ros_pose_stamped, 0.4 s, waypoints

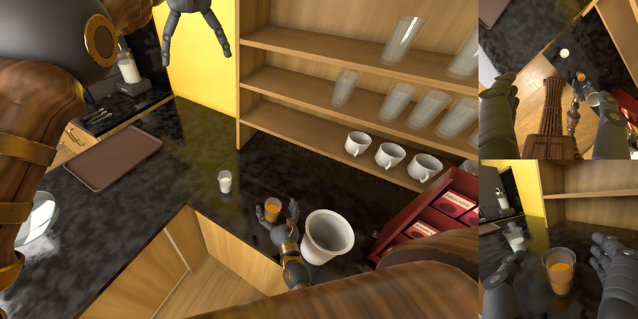R 477 -226 132, 99 -9 -11, -9 -100 0, 106, tips 0 -63 145, 23 61 146, 0 61 146, -23 61 146. L 666 -22 613, 0 0 -100, 0 -100 0, 126, tips 0 76 145, 23 -74 147, 0 -74 147, -23 -74 147. Camera 129 -16 795, 67 -14 -73, -20 -98 0
right_pose: {position: {x: 0.4770, y: -0.2260, z: 0.1317}, orientation: {x: 0.743, y: -0.032, z: 0.668, w: 0.031}}
right_gripper: {position: 0.1063}
right_thumb: {thumb_x: 0.0000, thumb_y: -0.0631, thumb_z: 0.1449}
right_index: {index_x: 0.0230, index_y: 0.0609, index_z: 0.1465}
right_middle: {middle_x: 0.0000, middle_y: 0.0609, middle_z: 0.1465}
right_ring: {ring_x: -0.0230, ring_y: 0.0609, ring_z: 0.1465}
left_pose: {position: {x: 0.6661, y: -0.0224, z: 0.6127}, orientation: {x: -1.000, y: 0.000, z: 0.001, w: 0.000}}
left_gripper: {position: 0.1261}
left_thumb: {thumb_x: 0.0000, thumb_y: 0.0758, thumb_z: 0.1449}
left_index: {index_x: 0.0230, index_y: -0.0741, index_z: 0.1465}
left_middle: {middle_x: 0.0000, middle_y: -0.0741, middle_z: 0.1465}
left_ring: {ring_x: -0.0230, ring_y: -0.0741, ring_z: 0.1465}

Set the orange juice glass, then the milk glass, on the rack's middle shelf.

right_pose: {position: {x: 0.4894, y: -0.2267, z: 0.0819}, orientation: {x: 0.742, y: -0.032, z: 0.669, w: 0.031}}
right_gripper: {position: 0.0777}
right_thumb: {thumb_x: 0.0000, thumb_y: -0.0530, thumb_z: 0.1450}
right_index: {index_x: 0.0230, index_y: 0.0406, index_z: 0.1464}
right_middle: {middle_x: 0.0000, middle_y: 0.0406, middle_z: 0.1464}
right_ring: {ring_x: -0.0230, ring_y: 0.0406, ring_z: 0.1464}
left_pose: {position: {x: 0.6661, y: -0.0225, z: 0.6126}, orientation: {x: -1.000, y: 0.000, z: 0.001, w: 0.000}}
